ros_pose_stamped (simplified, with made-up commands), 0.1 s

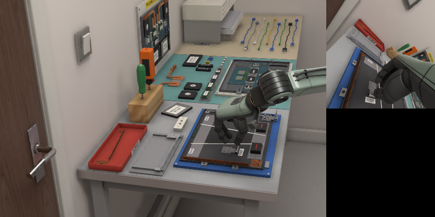R 535 -19 56, -12 -28 -95, 71 -69 11, 13, tips 20 40 149, 31 72 150, 9 73 150, -13 49 79. Base. Camera 883 1237 753, -11 -90 -42, -99 14 -5
pose: {position: {x: 0.5346, y: -0.0187, z: 0.0557}, orientation: {x: 0.913, y: 0.377, z: -0.111, w: 0.108}}
gripper: {position: 0.0134}
thumb: {thumb_x: 0.0196, thumb_y: 0.0401, thumb_z: 0.1490}
index: {index_x: 0.0311, index_y: 0.0723, index_z: 0.1500}
middle: {middle_x: 0.0087, middle_y: 0.0727, middle_z: 0.1502}
ring: {ring_x: -0.0132, ring_y: 0.0486, ring_z: 0.0794}
base: {forward: 0.0000, left: 0.0000, turn_left: 0.000}

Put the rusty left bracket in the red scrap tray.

pose: {position: {x: 0.5419, y: -0.0144, z: 0.0550}, orientation: {x: 0.943, y: 0.307, z: -0.098, w: 0.083}}
gripper: {position: 0.0131}
thumb: {thumb_x: 0.0196, thumb_y: 0.0399, thumb_z: 0.1490}
index: {index_x: 0.0311, index_y: 0.0726, index_z: 0.1500}
middle: {middle_x: 0.0086, middle_y: 0.0728, middle_z: 0.1502}
ring: {ring_x: -0.0132, ring_y: 0.0486, ring_z: 0.0793}
base: {forward: -0.0002, left: 0.0000, turn_left: 0.000}
